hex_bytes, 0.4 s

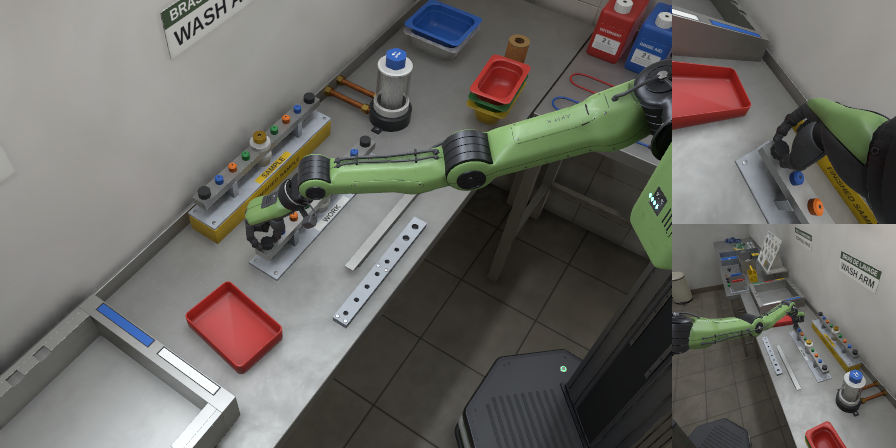R -132 1104 824, 0 100 0, -100 0 9, 5, tips 4 32 124, 28 60 125, 6 45 70, -11 42 61. Base. Camera 1183, 1 79 62, 100 -1 0

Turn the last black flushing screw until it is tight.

800800800800800800FFF83C80C7DE7C8804800800800800800800800800800800
